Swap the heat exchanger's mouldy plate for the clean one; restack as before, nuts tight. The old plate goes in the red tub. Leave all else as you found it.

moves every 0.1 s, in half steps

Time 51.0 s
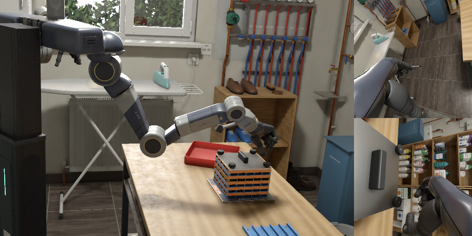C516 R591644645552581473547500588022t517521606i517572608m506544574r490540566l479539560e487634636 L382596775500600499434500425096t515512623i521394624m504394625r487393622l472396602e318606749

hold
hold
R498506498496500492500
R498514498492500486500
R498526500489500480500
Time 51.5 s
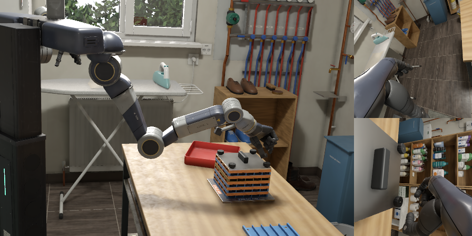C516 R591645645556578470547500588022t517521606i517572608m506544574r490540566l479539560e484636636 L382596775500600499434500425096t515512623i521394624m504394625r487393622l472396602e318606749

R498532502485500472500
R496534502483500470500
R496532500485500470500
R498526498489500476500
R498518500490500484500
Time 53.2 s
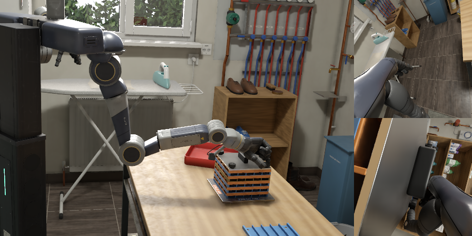C516 R592654646575553460547500588012t517528607i517566608m506544574r490540566l479539560e469643635 L382596775500600499434500425096t515512623i521394624m504394625r487393622l472396602e318606749

Rt501508496i502489495m500500499r500500498l500500499
Rt502518491i504480489m500500497r500500497l500500497
Rt503525486i506474484l501500497
R498498498500498500500m500500497r500500497
R498500498500492502500m500500497r500500497l501501498
R500500496500484500500t503526485m500500497l501500498
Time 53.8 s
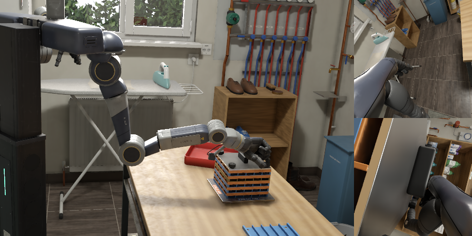C516 R592654646576553462545501589009t518529607i517565608m506544570r490540562l479540556e469643635 L382596775500600499434500425096t515512623i521394624m504394625r487393622l472396602e318606749

R500500496502482500500i506474483m500500497r500500497l500500498
R500500498502482500500i506474482m500500497r500500497l500500498
R500500498500484500500
R502500498500488498500t502524486i506473481m500500497r500501497l500501498
R502500500502492498500
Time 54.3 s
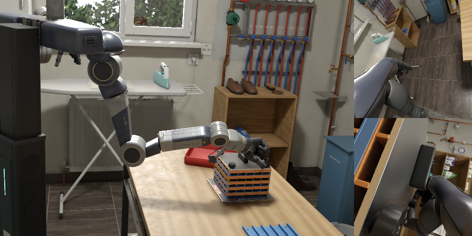C516 R591654646580553473532501595009t519530606i517565609m506544566r490540559l479540553e470643632 L382596775500600499433500425096t515512623i521394624m504394625r487393622l472396602e318606749

R502500500502494500500
R500500500500494500500m500501498r500501499l500501499
R500500500500494500500
R502500500502494500500
R502500500502494500500i506473480r500501499
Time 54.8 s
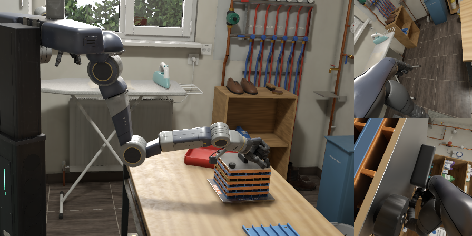C516 R592654646581553476528500596009t519531606i518565609m506545563r490541557l478541552e471643632 L382596775500600499433500425096t515512623i521394624m504394625r487393622l472396602e318606749

R500500500500494500500
R500500500500494500500
R500500500500494500500r499501499l500500499
R500500500502494500500
R500500500502494500500
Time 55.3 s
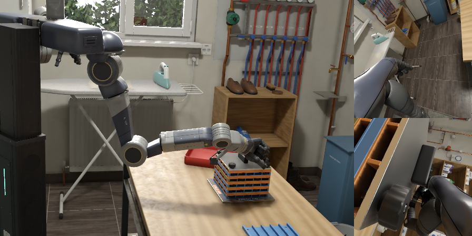C516 R592654646582553480523501597009t519531606i517565609m506545563r490542556l478542551e472642631 L382596775500600499434500425096t515512623i521394624m504394625r487393622l472396602e318606749

R500500500502494500500
R500500500500494500500
R500500500500494500500t501523488
R500500500502494500500
R500500500502494500500
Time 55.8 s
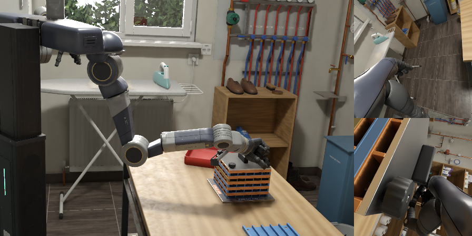C516 R592654646583553483519500598009t519531605i517565609m506545563r489543556l478542551e473642630 L382596775500600499434500425096t515512623i521394624m504394625r487393622l472396602e318606749

R500500500500494500500
R500500500500494500500
R500500500502492500500
hold
R500500502500494500500
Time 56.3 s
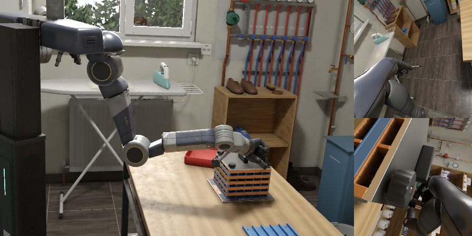C516 R592654646584553487515500599009t519531605i517565609m506545563r489543556l478542551e474642630 L382596775500600499434500425096t515512623i521394624m504394625r487393622l472396602e318606749

R500500502500494500500
R500500500500492500500
R500500500502492500500
R500500502502494500500t499522489i506473479
R498500502500494500500
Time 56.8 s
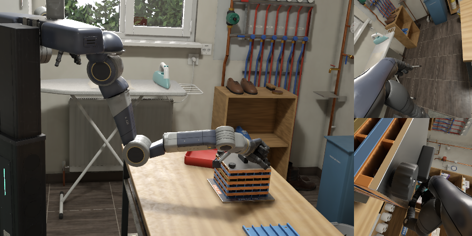C516 R592654646584553491511500599009t519531605i517565609m506545563r489543556l478542551e474641629 L382596775500600499434500425096t515512623i521394624m504394625r487393622l472396602e318606749

R498500502500492500500
R500500502500490500500
R500500500500488500500
R498500500500486500500
R498500500500482504500
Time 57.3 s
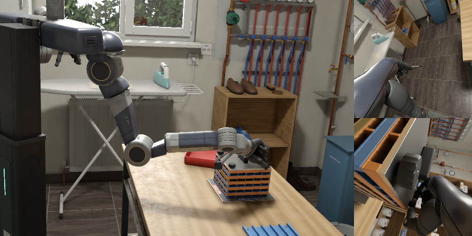C516 R592654646585553497504500600009t519531605i518565609m506545563r489543556l478542551e476640628 L382596775500600499434500425096t515512623i521394624m504394625r487393622l472396602e318606749

R498500500500480506500
R498500500500486506500
Rt499522490i506473478
R498500502
hold
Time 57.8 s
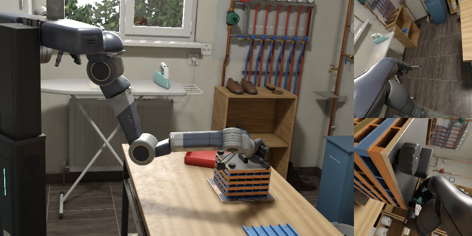C516 R592654646583556504496500600009t519531605i517565609m506545563r489543556l478542551e480639627 L382596775500600499434500425096t515512623i521394624m504394625r487393622l472396602e318606749

R498500502500494502500
R500500500498484512500
R500500500497472524500
R500500500495464530500
R500500500493462532500
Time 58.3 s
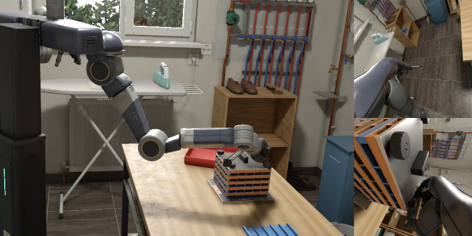C516 R592654647573567516479500598009t518530606i517565609m506545563r489543556l478542551e490632623 L382596775500600499434500425096t515512623i521394624m504394625r487393622l472396602e318606749

R500500500491464528500
R500500498491468522500
R498498498496480512500
Rt501524488i506474480
R498498498500498502500
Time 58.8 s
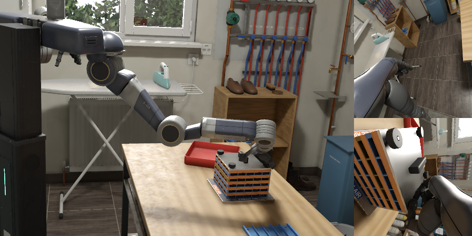C516 R592655647556579526458500591010t517529607i518564608m506545563r489543556l478542551e503618620 L382596775500600499434500425096t515512623i521394624m504394625r487393622l472396602e318606749

hold
hold
Rt501519491i504479486
Rt500507497i501492496
Rt500499500i500501500
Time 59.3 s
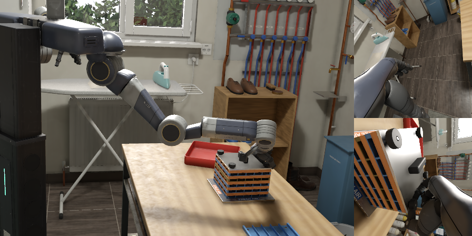C516 R591655647555579526458499591010t516529607i518564608m506545563r489543556l478542551e503618620 L382596775500600499434500425096t515512623i521394624m504394625r487393622l472396602e318606749

R498500498t500498500i499502500
Rt500496500i500503500
Rt499495501i499504500
Rt500493500i499507500m500499505r500500503l501499504
Rt500496500m500498507r500499504l500499503
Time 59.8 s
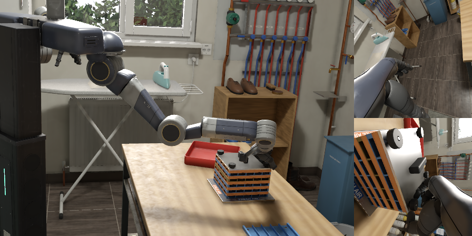C516 R592655647555579526458500591018t516523607i517570608m506544564r489542556l478541551e503618620 L382596775500600499434500425096t515512623i521394624m504394625r487393622l472396602e318606749

Rt501498499i500503499m500498508r500498507l501498506
Rm500500506r500499503l500499503
Rm500501504r500500502
Rm500501503r500500502l501500502
Rl501500502
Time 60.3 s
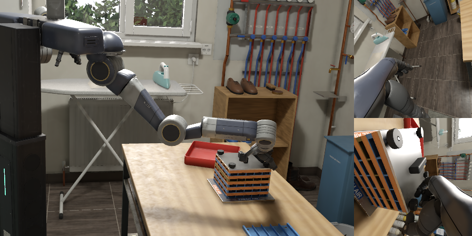C516 R591655647555579526458500591022t517521606i517573607m506544574r490541563l478539557e503618620 L382596775500600499434500425096t515512623i521394624m504394625r487393622l472396602e318606749

hold
Rr500500502l500500502
hold
Rr500500502
hold
R496498500r500499501
hold
R498498500
hold
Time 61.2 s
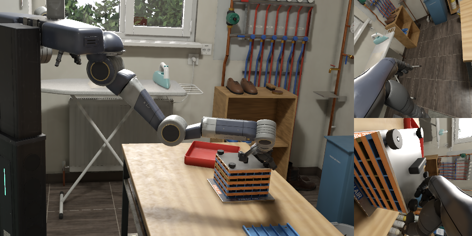C516 R591655647555579526458500591022t517521606i517573607m506544574r490540566l478539559e503618620 L382596775500600499434500425096t515512623i521394624m504394625r487393622l472396602e318606749

hold
R498486500
R498472500500502500500
R496460508500512500500
R492454518500524500500
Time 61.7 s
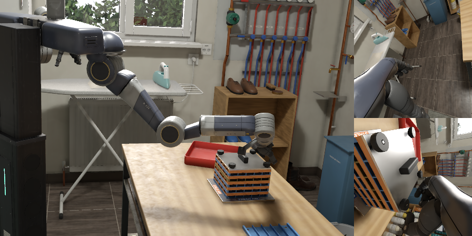C516 R591649648557579523463500593022t517521606i517573607m506544574r490540566l478539559e502619620 L382596775500600499434500425096t515512623i521394624m504394625r487393622l472396602e318606749

R487466536498544500500
R485480552498562502500
R482490564500576502500
R482492568500584502500
R482494568502586500500
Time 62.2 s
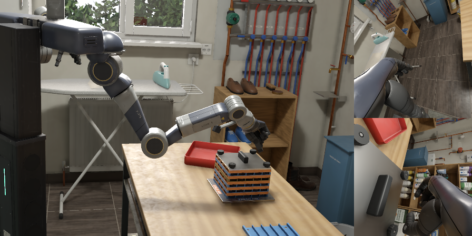C516 R587644662557581483527501596022t517521606i517573607m506544574r490540566l478539559e488634630 L382596775500600499434500425096t515512623i521394624m504394625r487393622l472396602e318606749

R484496566502586500500
R488496564502582500500
R491496560500578500500
R493496546500562500500
R495496530500544498500
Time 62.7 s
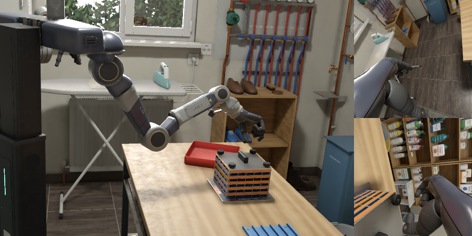C516 R584644676535581453581500559022t517521606i517573607m506544574r490540566l478539559e486634646 L382596775500600499434500425096t515512623i521394624m504394625r487393622l472396602e318606749

R496498512500524498500
R498500502500508500500
hold
hold
R498500498
hold
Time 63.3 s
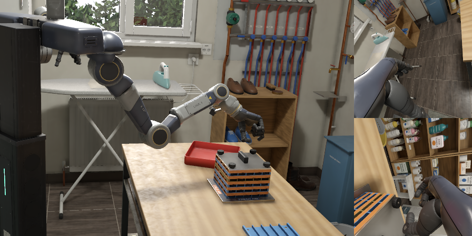C516 R583644677531581450585500553022t517521606i517573607m506544574r490540566l478539559e487632649 L382596775500600499434500425096t515512623i521394624m504394625r487393622l472396602e318606749

R498500498496500498500
R498506498490500496500
R498512500484500490500
R498518500474500483500
R498522502468500481500
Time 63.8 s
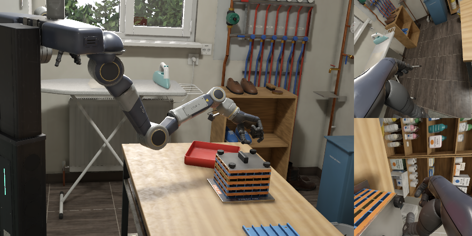C516 R583646677537571441585500553022t517521606i517573607m506544574r490540566l478539559e485634648 L382596775500600499434500425096t515512623i521394624m504394625r487393622l472396602e318606749

R498522502467500479500
R498522500467500479500
R498526498467498479500
R498526498468498481500
R498524500476500485500
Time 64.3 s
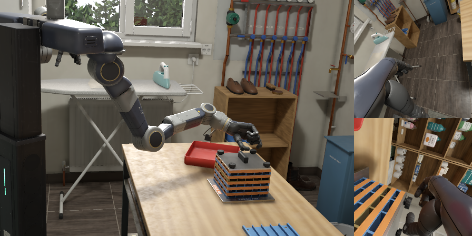C516 R583651677548542423585500553022t517521606i517573607m506544574r490540566l478539559e482636647 L382596775500600499434500425096t515512623i521394624m504394625r487393622l472396602e318606749

R498516500484500490500
hold
hold
hold
R500500496t500505500i500495500
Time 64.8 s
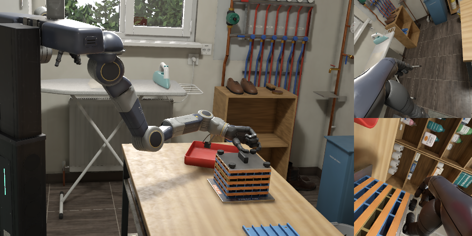C516 R583653677550534421585500553021t517521606i517573607m506544574r490540566l478539559e481636647 L382596775500600499434500425096t515512623i521394624m504394625r487393622l472396602e318606749

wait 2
Rt501502500i501496500
Ri501496500
Rt501501500i501496501
Rt500503500i499501500
Rt500504500i499501500
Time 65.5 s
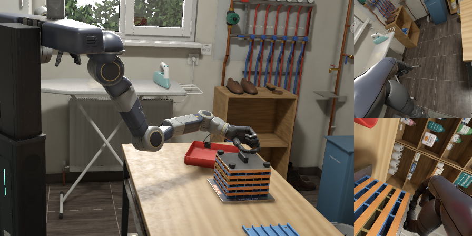C516 R583653677550534421585500553012t518528607i517566608m506544574r490540566l478539559e481636647 L382596775500600499434500425096t515512623i521394624m504394625r487393622l472396602e318606749

hold
Rt500506497i501491497m500500499r500500499l501500499
Rt502516492i504481491m500500497r500500497l501500498
Rt503524486i506475484l501500497
R498500498500498500500t503525486m500500497r500500497
R498502498500490500500t502526485i503475484m500500497r500500497l501500498
